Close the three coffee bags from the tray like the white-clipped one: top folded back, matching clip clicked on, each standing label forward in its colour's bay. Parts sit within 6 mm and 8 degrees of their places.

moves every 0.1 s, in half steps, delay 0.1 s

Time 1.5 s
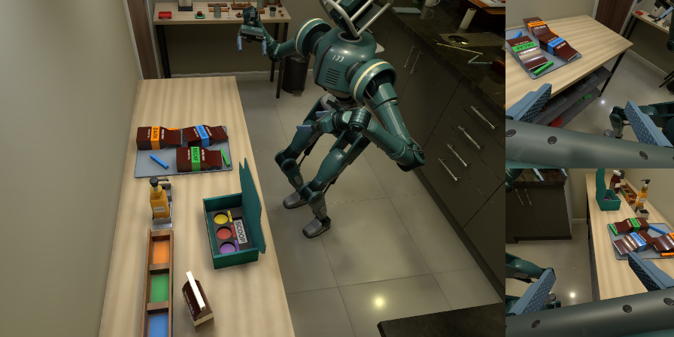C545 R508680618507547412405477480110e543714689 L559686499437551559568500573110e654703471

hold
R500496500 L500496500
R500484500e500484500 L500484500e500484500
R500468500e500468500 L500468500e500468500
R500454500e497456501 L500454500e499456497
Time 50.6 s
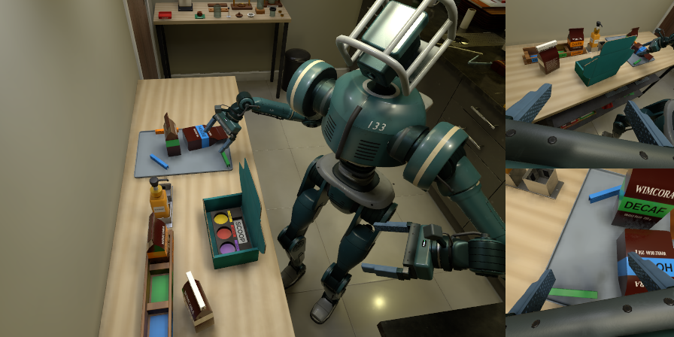C545 R471726510441577477447485584110e575705529 L573662351423551539545500589110e672678351

R550526487479528492500
R542524490483522494500
R533518493486516497500e543484482
R521510495493510497500e527482502
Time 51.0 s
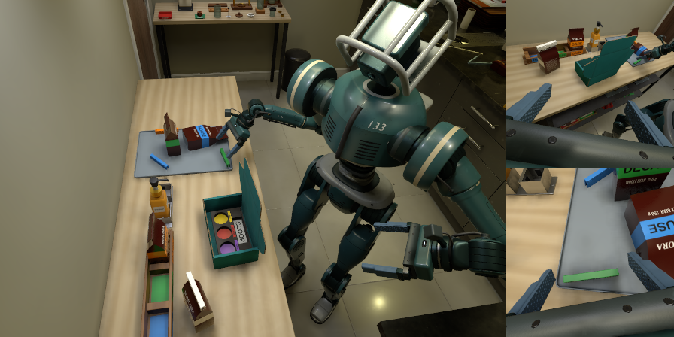C545 R480731508440576477463498593110e587704520 L573662351423551539545500589110e672678351

R509504499496504499500e509492504
Re501498503
hold
hold
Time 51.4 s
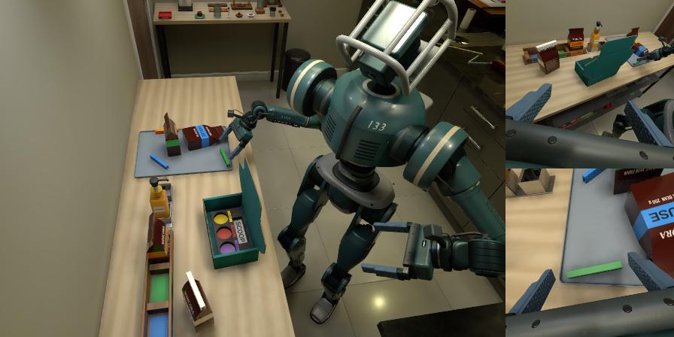C545 R481731508440576477464500593110e588703521 L573662351423551539545500589110e672678351

R500500500498500506500e513490505
R500502500494500515500e528476511
R502502501491500522500e540464513
R504502501490500526500e542460514
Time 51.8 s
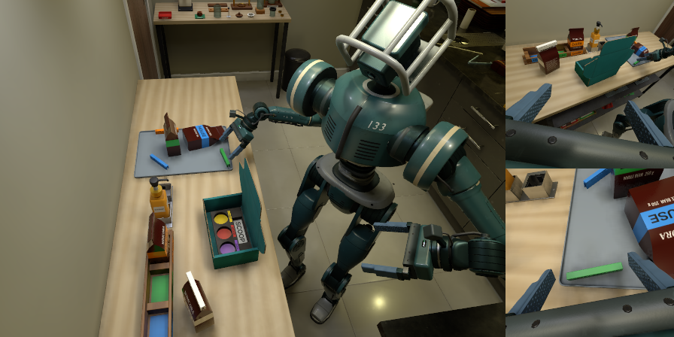C545 R481732508433569474464500593110e593698523 L573662351423551539545500589110e672678351

R504500501489500528500
R506500502489502528500
R506500502491502524500
R503500503493500519500
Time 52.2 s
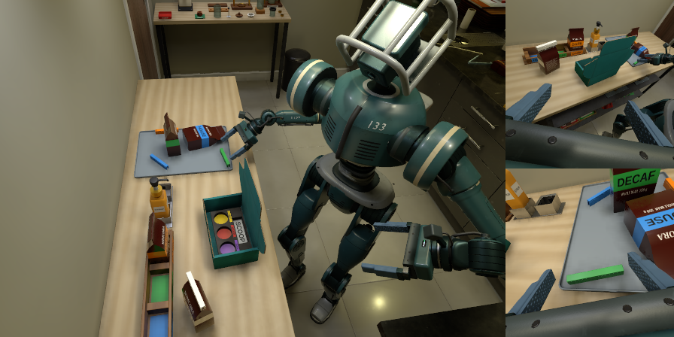C545 R482732508420552470465500594110e600692523 L573662351423551539545500589110e672678351

R501500503496500511500e506492502
hold
R498500499499500502500
hold
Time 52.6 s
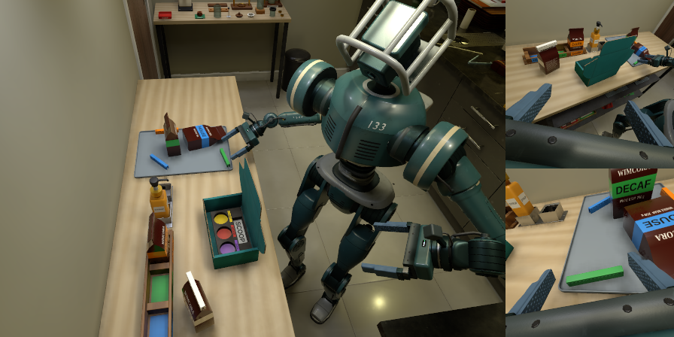C545 R482732509417547469465500594110e601691524 L573662351423551539545500589110e672678351

hold
R491518495
R484536492
R488542493
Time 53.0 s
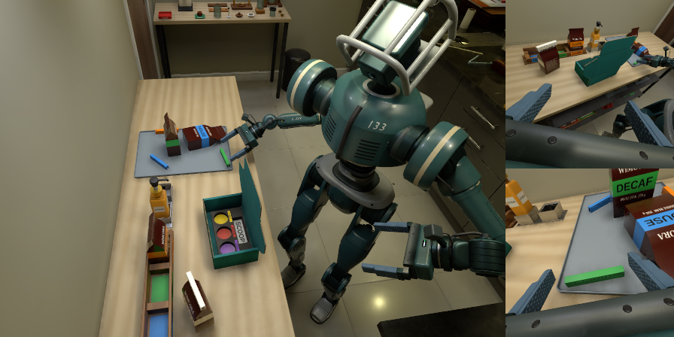C545 R480736508417547469465500594110e599693523 L573662351423551539545500589110e672678351

R495536496
R498520499
hold
hold
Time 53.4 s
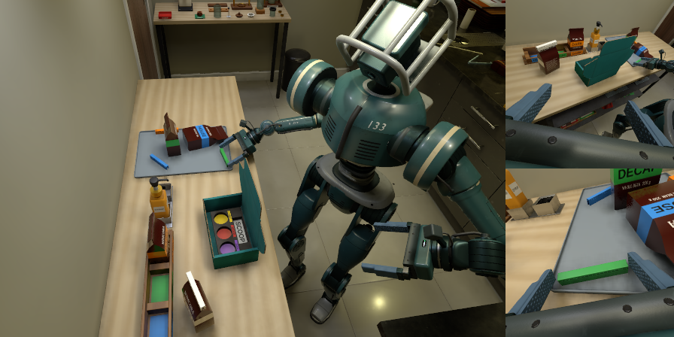C545 R479741507417547469465500594110e597695523 L573662351423551539545500589110e672678351

R500500500500500500460
R500500500500500500460
R500500500500500500460
R500500500500500500490
R500500500500500500490
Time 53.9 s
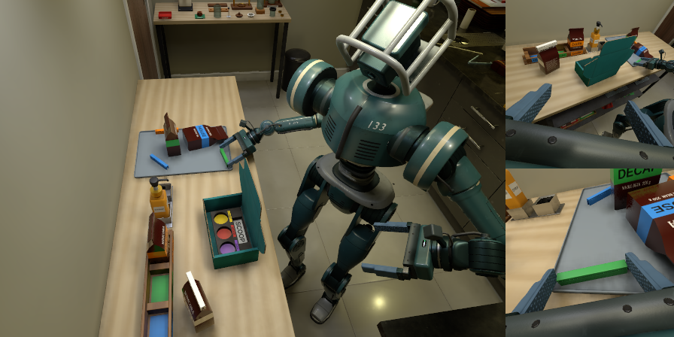C545 R479741507417546469465500594103e597695523 L573662351423551539545500589110e672678351

R500500500500500500490
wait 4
R497474501
R492446503
R473432509
R449428515500502500500
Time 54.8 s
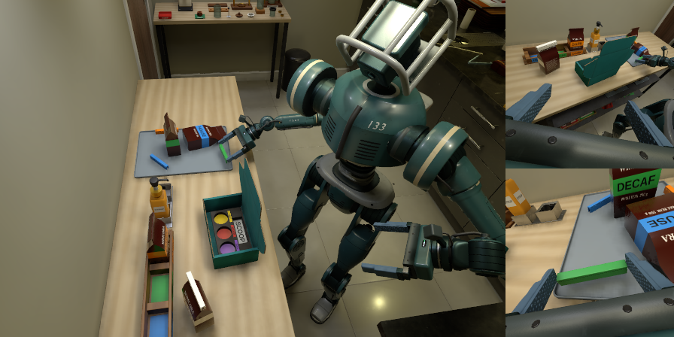C545 R477731508417547469465500593103e597695524 L573662351423551539545500589110e672678351

R430430520500504500500
R420436525500506500500
R415438526
R417438526500504500500
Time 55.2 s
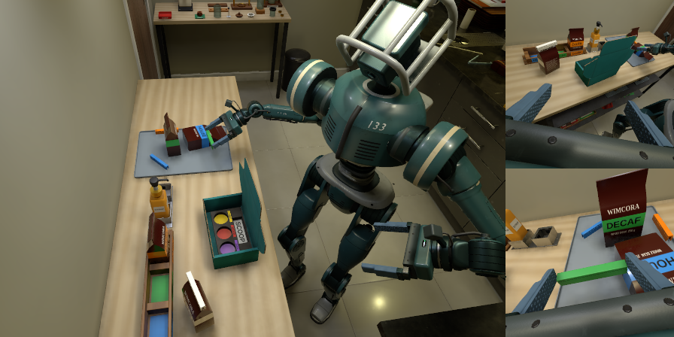C545 R460716513417547471467501594103e580702530 L573662351423551539545500589110e672678351

R417438526500506500500
R418440524
R422442526502504501500
R427446523502504501500
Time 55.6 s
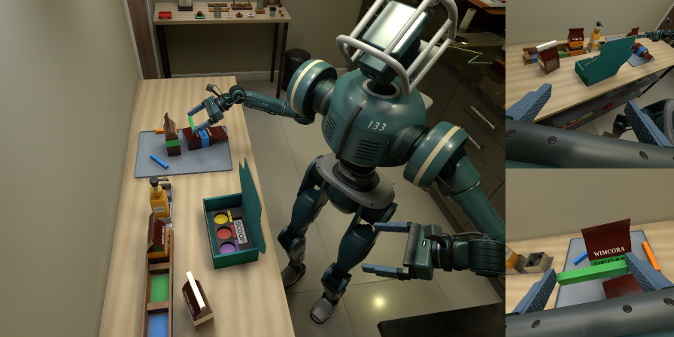C545 R442703518416547473470501595103e559703537 L573662351423551539545500589110e672678351

R440454518500504500500
R456464515
R476480508
hold
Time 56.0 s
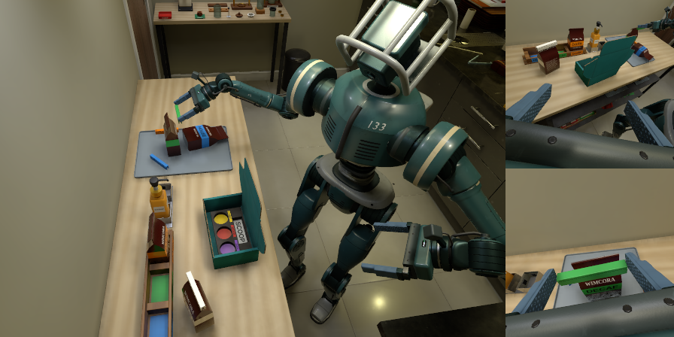C545 R432695521415547475472501596103e547701541 L573662351423551539545500589110e672678351

R500500500
hold
R496502499
R476508495500502500500
R456512492
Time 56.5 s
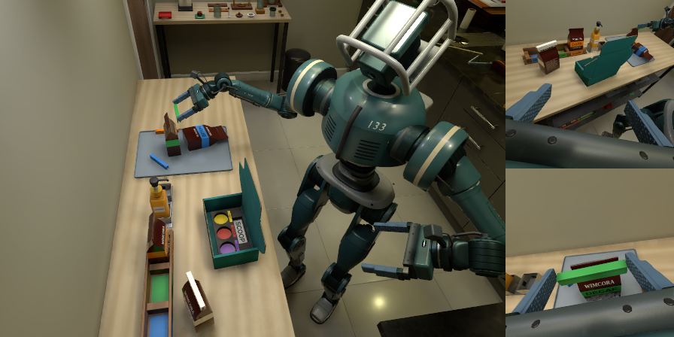C545 R431695521415547475472501596103e545701540 L573662351423551539545500589110e672678351

R456518492502500501500
R466520493
R482526495e493502497
R496530499e505504498
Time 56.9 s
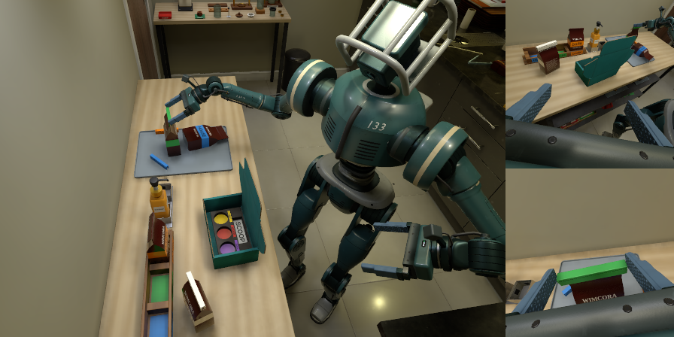C545 R422699520415547475472500596103e539701539 L573662351423551539545500589110e672678351

R502536501e511508494
R501540498e512508492
R501550498
R501564498
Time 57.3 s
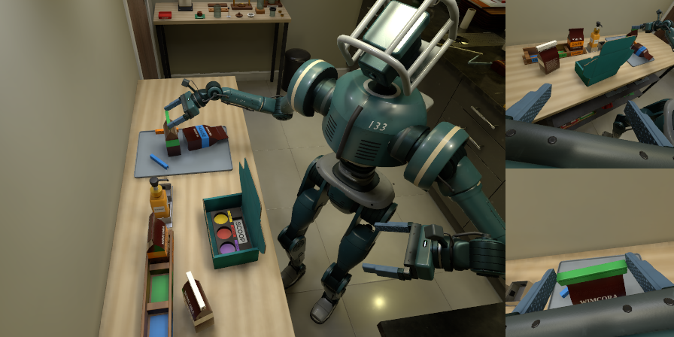C545 R422702520413543476473500596103e541702538 L574662351423551539545500589110e672678352

R501566498
R501554498
R501528498
R501508498
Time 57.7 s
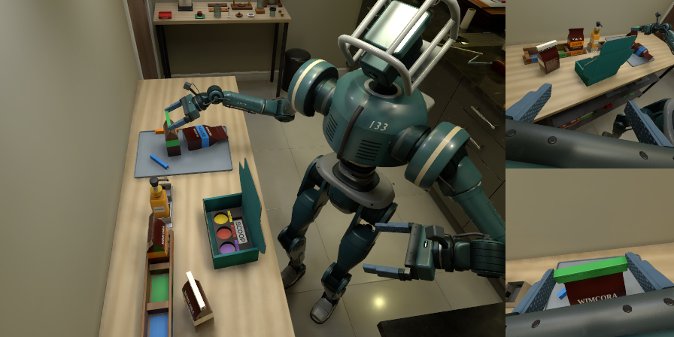C545 R422705520412542476473499596103e542703537 L574662351423551539545500589110e672678352

R501490498
R501474498498500493500
R500472500
R500484500
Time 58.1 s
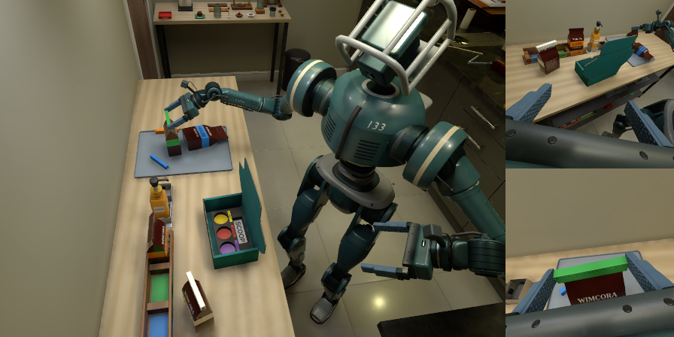C545 R422701520415547476473500596103e539701539 L573662351423551539545500589110e672678351

hold
hold
hold
R503506499
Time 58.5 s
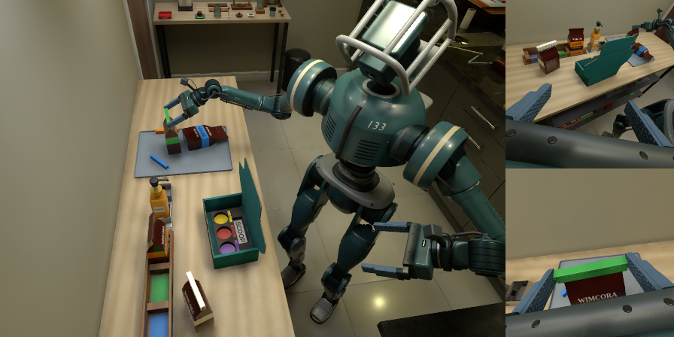C545 R422701520415547476473500596103e539701539 L573662351423551539545500589110e672678351

R502516501
R500520500
R500518500500500500510
R500510500
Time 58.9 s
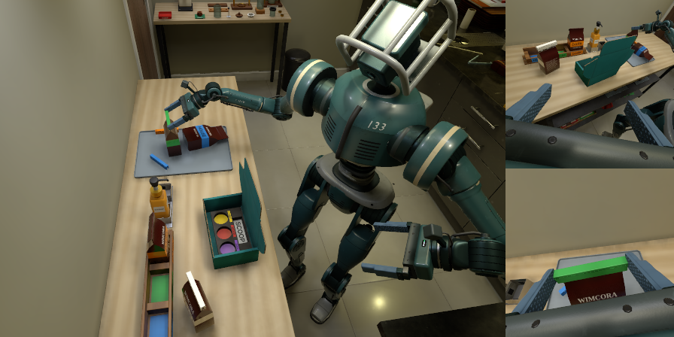C545 R422705520415547476473500596108e540702538 L573662351423551539545500589110e672678351

hold
hold
R500504500501500498500
R499502502504500491500
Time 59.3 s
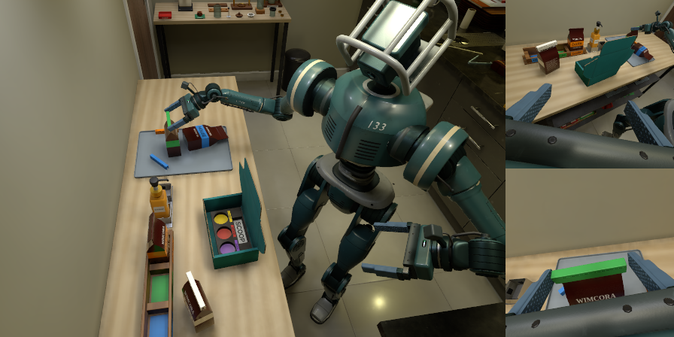C545 R422705519416548476473500596110e541702538 L573662351423551539545500589110e672678352

R499498502505500482500
R497496501507500475500
R497496501508500473500
R500496500507500475500
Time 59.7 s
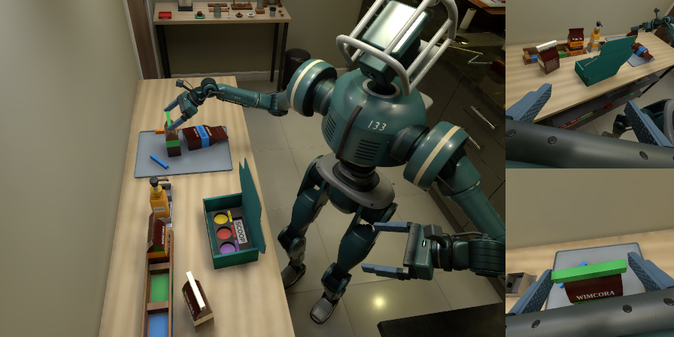C545 R422705520424562479473500596110e533697542 L573662351423551539545500589110e672678352

R500498500505500481500
R499498502504500489500
hold
R500500500
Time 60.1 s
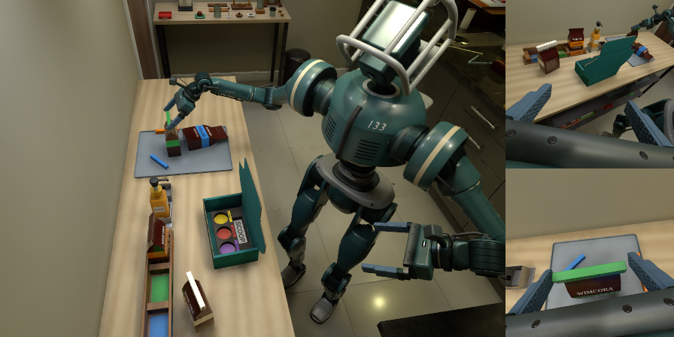C545 R422704520431569480473500596110e529693544 L573662351423551539545500589110e672678352

R500500500500500500460
R500500500500500500460
R500500500500500500460
R500500500500500500490
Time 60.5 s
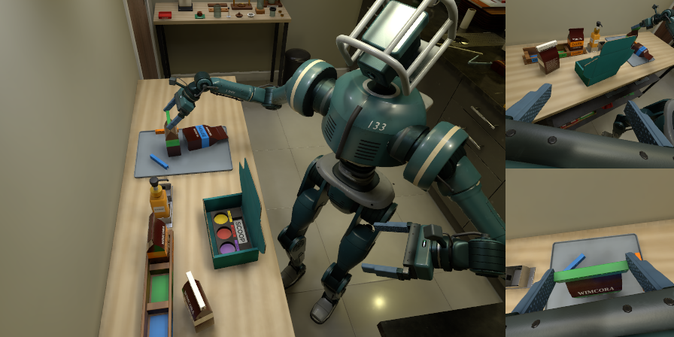C545 R422704519431569480473500596103e529693544 L573662351423551539545500589110e672678352

R500500500500500500490
R500500500500500500490
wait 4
R502476494
R508452484
R522448455501498498500
R537462426502496494500
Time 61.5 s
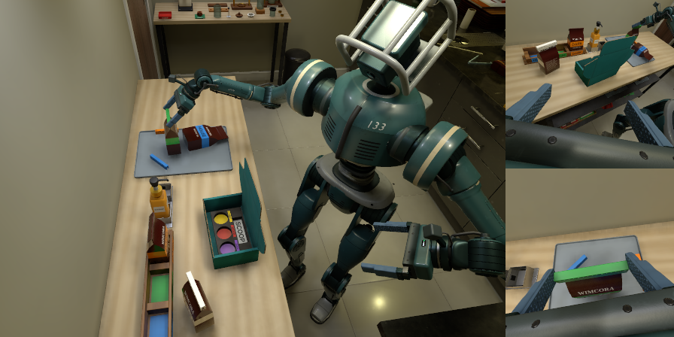C545 R423698517431570480473500596103e527691545 L573662351423551539545500589110e672678351

R544472412503494493500
R546478406501494492500
R546478406501494492500
R546478406501494492500
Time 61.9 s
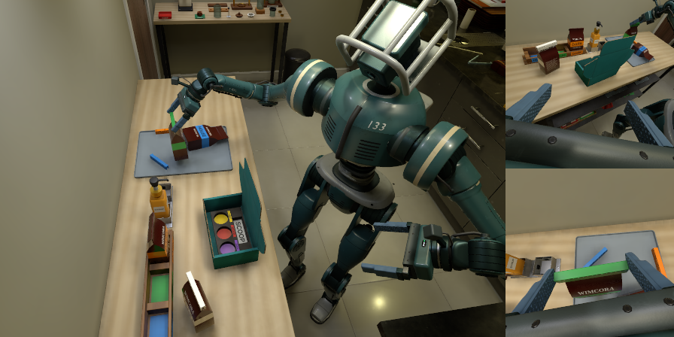C545 R433693497436574479469500595103e522689545 L573662351423551539545500589110e672678351

R545478406502496494500e452470497
R543478403502496494500e442460495
R542478402e433450490
R539478408500500496500
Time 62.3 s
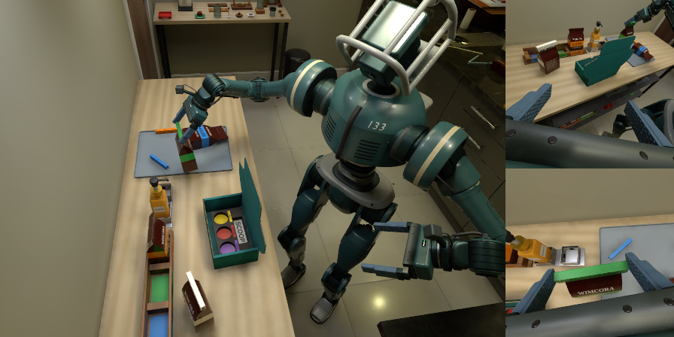C545 R443688476440577479466500594103e509680543 L573662351423551539545500589110e672678351

R532480427
R522482442
R517486449e453424489
R518486453501500498500e455418489
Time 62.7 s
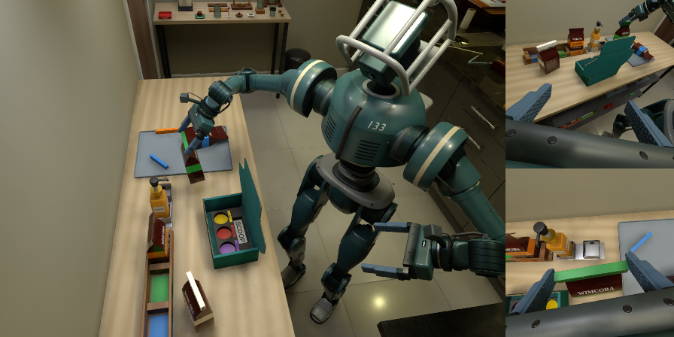C545 R450685460442578479467500594103e497665540 L573662351423551539545500589110e672678351

R516488459e462452475
R513488460500502500500e469508463
R513488460
R514488458
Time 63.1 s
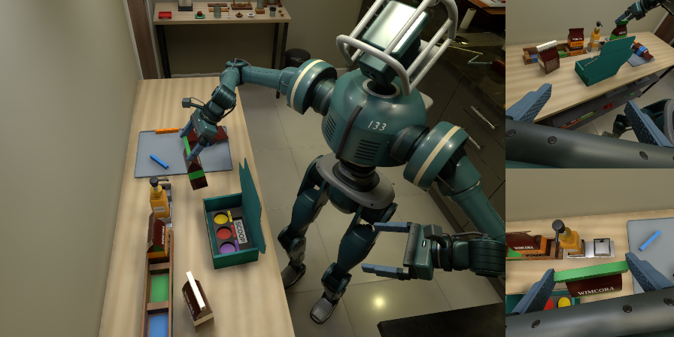C545 R453683451442579480468500595103e489664531 L573662351423551539545500589110e672678351

R514488452
R516488429498504499500e465534407
R519486406499506502500e457514389
R515488394498506506500e460490386
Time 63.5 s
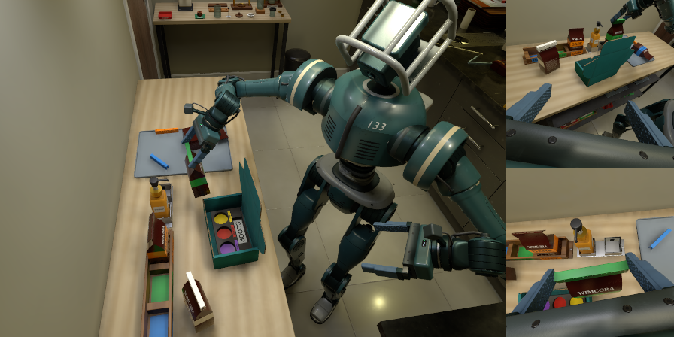C545 R456681438442579481470500595103e482671511 L573662351423551539545500589110e672678351

R508494394497506507500e467476395
R499502397497508507500e475470403
R489510400496510509500e482466412
R482516406496508511500e489462421
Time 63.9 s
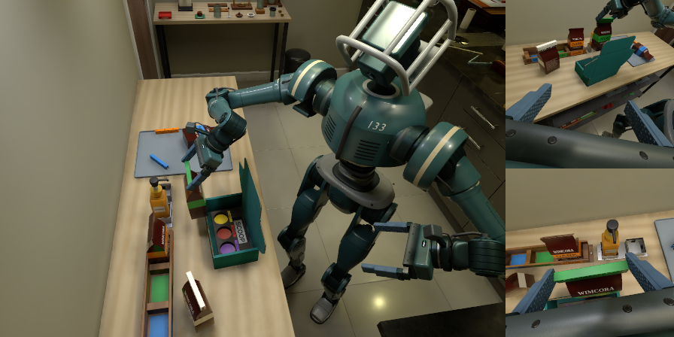C545 R457681415437576484476500597103e476665489 L573662351423551539545500589110e672678351

R481518416496508509500e494458427
R483514433497508507500e498464439
R486510452498506506500e501478458
R492506476497502503500e502490479
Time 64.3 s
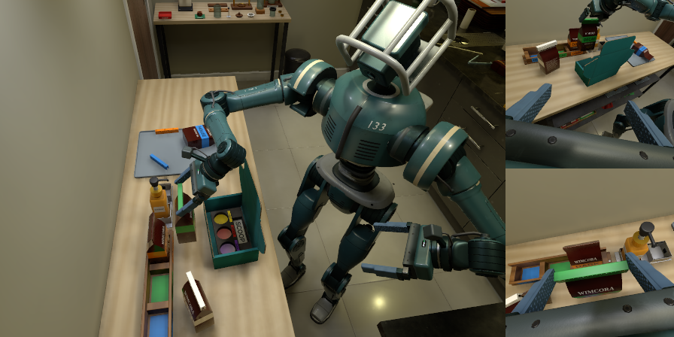C545 R454684398431571488482500598103e476658476 L573662351423551539545500589110e672678351

hold
hold
R500498500
hold
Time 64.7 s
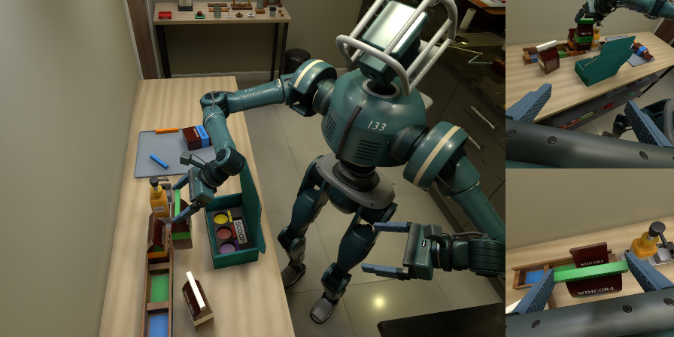C545 R453685396430570487483501598103e476657475 L573662351423551539545500589110e672678351

Re497486501
Re494460500
R499496502e492444505
Re494442504
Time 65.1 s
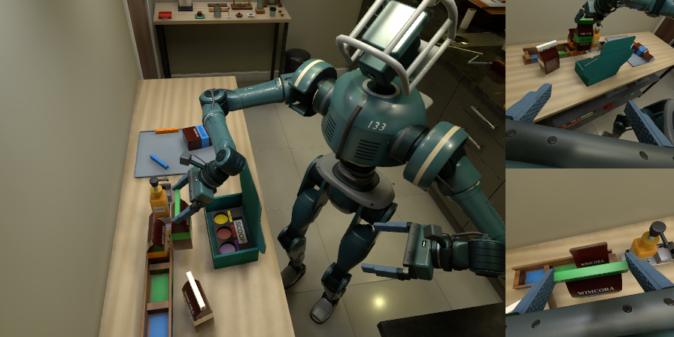C545 R453685396430570487483501598103e475650476 L573662351423551539545500589110e672678351

R499498502e496440499
Re500438496 Le500502500
R499498502e503436497
R499496502e507436494
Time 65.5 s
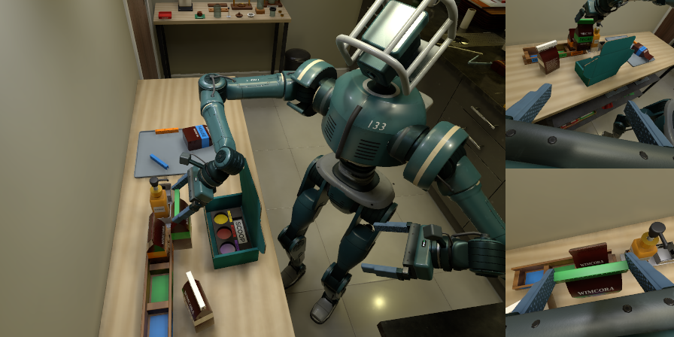C545 R453685396430570487482501598103e475637475 L573662351423551539545500589110e672679351

Re510438491
R500496500e512440490
Re516442485
R499496502e516448485
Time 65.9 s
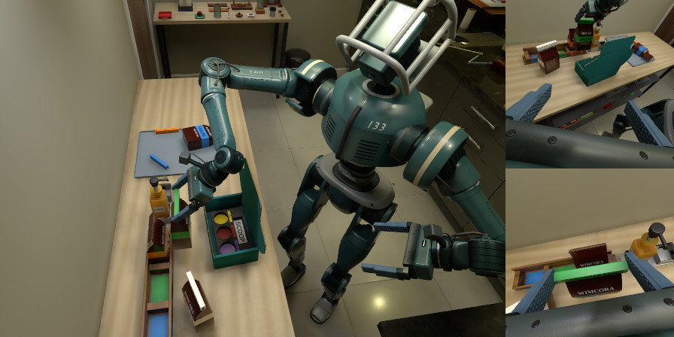C545 R453685396430571487482501598103e477624473 L573662351423551539545500589110e672679351

Re511468489
hold
hold
hold
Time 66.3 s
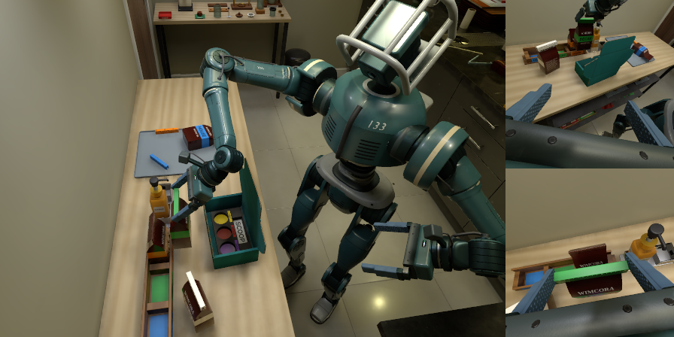C545 R453685396430571487482501598103e478620472 L573662351423551539545500589110e672678352

hold
R504498474
R508498445e516498446
R511496421501500503500
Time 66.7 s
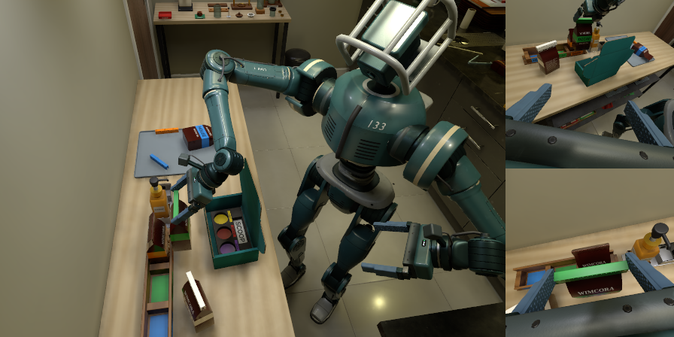C545 R454685390431571487482500598103e480620467 L573662351423551539545500589110e672678351

R512494406
R512498400499500502500
R505498401
R477504421499498502500
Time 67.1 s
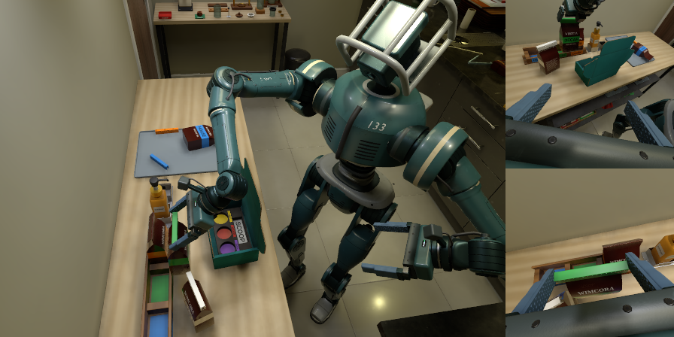C545 R456685369430570488483500599103e488625447 L573662351423551539545500589110e672678351

R449508444
R432512470
R433514485
R453520495
